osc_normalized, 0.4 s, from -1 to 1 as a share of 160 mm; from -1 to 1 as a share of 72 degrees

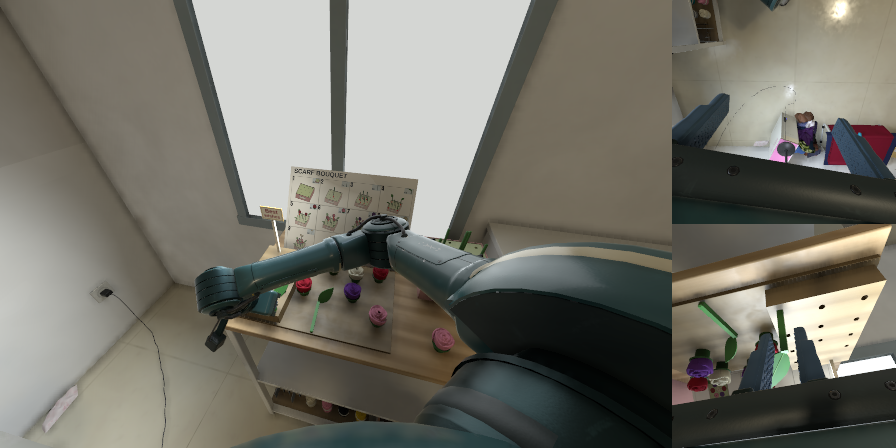R 472 -112 101, 33 -37 -87, 75 66 1, 23. L 268 337 359, 0 -1 -100, -48 88 -1, 110. Base. Head -36 37. Camera 100 -50 596, 65 -46 -60, -58 -81 0

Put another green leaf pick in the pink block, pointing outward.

[0.057, -0.093, -0.165, 0.016, -0.001, -0.004, 0.59, 0.000, 0.000, 0.000, 0.000, 0.000, 0.000, -1.00, 0.000, 0.000, 0.000, 0.000, 0.000]
